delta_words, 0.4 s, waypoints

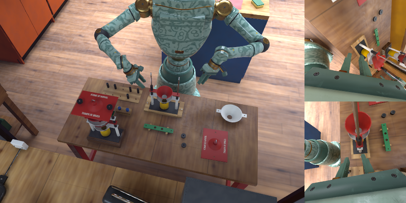R -88 1167 939, 53 85 -6, -11 0 -99, 36. L 265 1170 945, -46 84 -28, -72 -54 -44, 24. Base. Camera 1365, -2 82 57, 100 3 0

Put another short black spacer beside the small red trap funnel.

R left 63 down 122 away 68 ccw 23 L right 0 B500500500
